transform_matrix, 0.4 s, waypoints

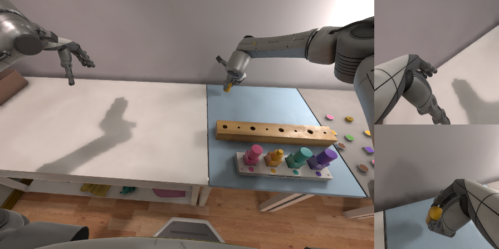R 818 -164 60, 24 23 -94, 71 -70 1, 27, tips 15 28 134, 25 71 136, 6 72 135, -11 46 61. L 608 441 234, 0 0 -100, -100 0 0, 104, tips 9 10 133, 25 -112 135, 6 -113 135, -11 -113 131. Base. Camera 133 8 537, 64 5 -77, 7 -100 0
right matrix: 0.663 0.710 0.236 0.818 0.673 -0.704 0.226 -0.164 0.327 0.009 -0.945 0.060; gripper: 0.027; thumb: 0.015 0.028 0.134; index: 0.025 0.071 0.136; middle: 0.006 0.072 0.135; ring: -0.011 0.046 0.061
left matrix: 0.001 -1.000 -0.003 0.608 -1.000 -0.001 -0.002 0.441 0.002 0.003 -1.000 0.234; gripper: 0.104; thumb: 0.009 0.010 0.133; index: 0.025 -0.112 0.135; middle: 0.006 -0.113 0.135; ring: -0.011 -0.113 0.131
base: 0.000 0.000 0.000

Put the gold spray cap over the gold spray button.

right matrix: 0.490 0.855 0.171 0.718 0.809 -0.519 0.276 -0.193 0.325 0.003 -0.946 0.087; gripper: 0.012; thumb: 0.019 0.062 0.121; index: 0.023 0.052 0.130; middle: 0.006 0.056 0.128; ring: -0.011 0.046 0.060
left matrix: 0.001 -1.000 -0.002 0.608 -1.000 -0.001 -0.001 0.441 0.001 0.002 -1.000 0.234
